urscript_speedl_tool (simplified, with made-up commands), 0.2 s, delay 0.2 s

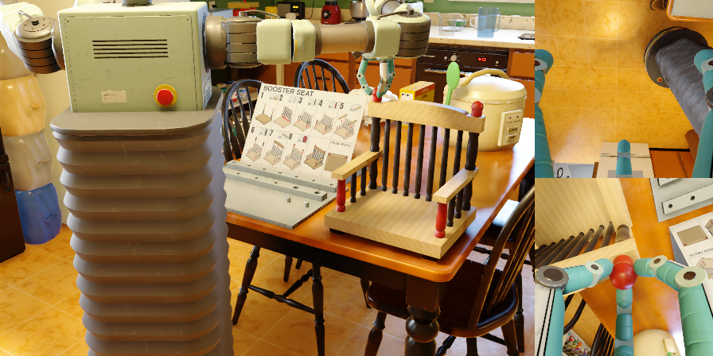R 300 367 1593, -1 100 0, -9 0 100, 25, tips 0 -21 145, 18 10 145, -17 10 145. L -517 248 1739, 0 100 0, 100 0 -2, 142, tips 0 82 147, 71 -41 147, -71 -41 147. Base. Camera 712, -1 36 93, 100 2 0

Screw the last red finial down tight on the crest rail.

right: speedl(in_tool([0.000, -0.001, 0.000, -0.01, 0.01, -2.13]), a=5)
right: rq_move(200)
right: set_thumb([0.000, 0.000, 0.000])
right: set_index([0.005, 0.003, 0.001])
right: set_middle([0.000, 0.000, 0.000])
left: speedl(in_tool([0.000, 0.000, 0.000, 0.00, 0.00, 0.00]), a=5)
left: rq_move(0)
left: set_thumb([0.000, 0.000, 0.000])
left: set_index([0.000, 0.000, 0.000])
left: set_middle([0.000, 0.000, 0.000])
set_base([0.000, 0.000, 0.00])
